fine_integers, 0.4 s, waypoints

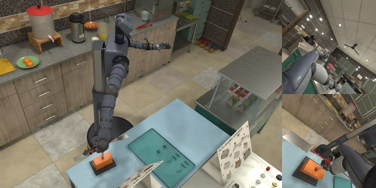R -41 -708 1001, 10 12 -99, -51 86 5, 2, tips 15 35 124, 16 61 125, 7 44 66, -10 40 58, -21 38 54. L 463 314 1170, 50 -86 8, -80 -50 -33, 96, tips 15 12 123, 21 -106 124, 4 -106 125, -13 -107 122, -28 -104 102. Base. Camera 115 -1612 2308, 7 74 -67, 100 -1 9
-4084,-70784,100148,-7933,29080,1365,233,1510,3539,12418,1582,6135,12520,667,4409,6562,-974,4046,5770,-2086,3839,5351,46260,31358,116987,14140,-11707,18732,9600,1504,1197,12309,2112,-10564,12424,396,-10617,12530,-1256,-10692,12153,-2815,-10436,10223,0,0,0

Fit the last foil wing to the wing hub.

-4064,-70800,100284,-7933,29084,1363,627,1501,3228,12420,1555,6471,12513,658,4408,6549,-990,4069,5711,-2022,3824,5363,46268,31362,116982,14140,-11703,18732,9600,1503,1195,12310,2112,-10562,12425,396,-10616,12531,-1257,-10692,12153,-2815,-10435,10223,7,0,3
